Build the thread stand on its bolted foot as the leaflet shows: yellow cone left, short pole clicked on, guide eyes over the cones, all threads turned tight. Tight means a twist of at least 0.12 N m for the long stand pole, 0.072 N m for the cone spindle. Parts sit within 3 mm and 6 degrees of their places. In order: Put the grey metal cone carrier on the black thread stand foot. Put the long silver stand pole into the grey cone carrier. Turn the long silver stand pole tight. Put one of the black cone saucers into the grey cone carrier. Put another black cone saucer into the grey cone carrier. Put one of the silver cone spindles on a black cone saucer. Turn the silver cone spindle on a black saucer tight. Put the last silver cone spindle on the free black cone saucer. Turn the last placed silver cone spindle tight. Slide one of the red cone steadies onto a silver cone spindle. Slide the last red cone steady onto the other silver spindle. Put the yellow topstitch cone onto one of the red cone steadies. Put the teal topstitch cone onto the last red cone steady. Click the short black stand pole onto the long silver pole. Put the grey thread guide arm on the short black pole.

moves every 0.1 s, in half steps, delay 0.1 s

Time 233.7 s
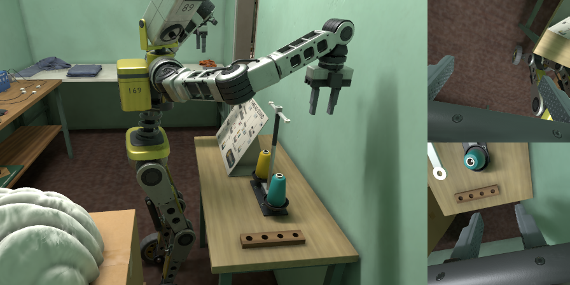C526 R580573445499600501599501513042e516548430 L483566668500600500529500404110e489510596

R549504441
R534506460
R518506478
hold
hold
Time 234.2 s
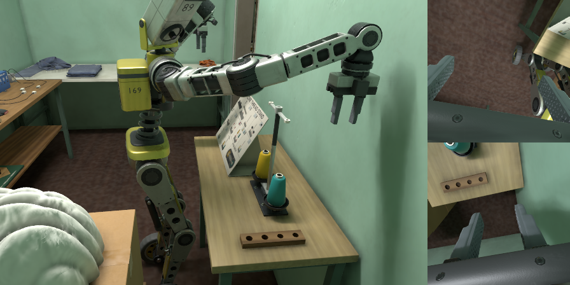C526 R589574433500600500599500513042e523545437 L483566668500600500529500404110e489510596

hold
R501500499
hold
hold
hold
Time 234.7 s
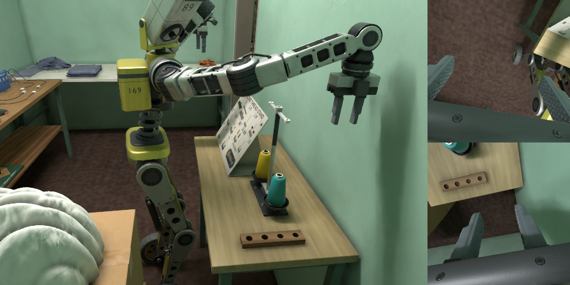C526 R590574433500600500599500513042e523545437 L483566668500600500529500404110e489510596

hold
hold
hold
hold
hold
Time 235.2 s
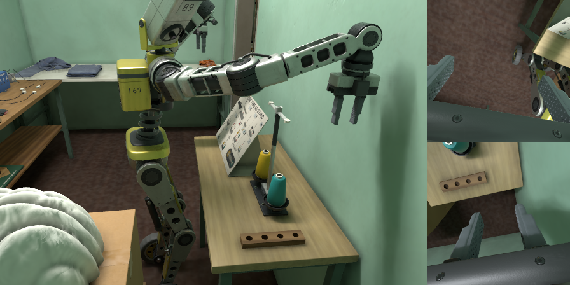C526 R590574433500600500599500513042e523545437 L483566668500600500529500404110e489510596

hold
hold
hold
hold
hold
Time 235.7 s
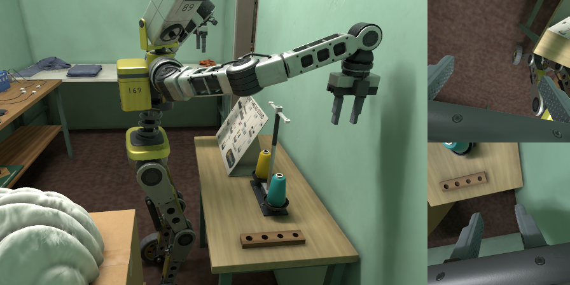C526 R590574433500600500599500513042e523545437 L483566668500600500529500404110e489510596

done
